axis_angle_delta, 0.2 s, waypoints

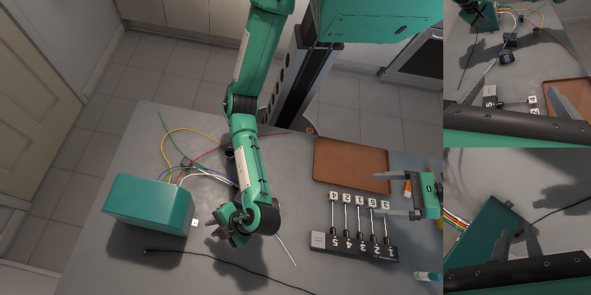R 597 -409 891, 0 -55 -83, 77 53 -35, 26. L 520 45 1008, -17 -79 -59, -90 37 -24, 110. Base. Camera 691 -404 1662, -42 3 -91, 0 100 3

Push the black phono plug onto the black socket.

right position: 1.7 -0.3 -0.2; rotation: 0.34 -0.28 -0.90 8.9
left position: 0.0 0.0 0.0
base: 0.0 0.0 0.0
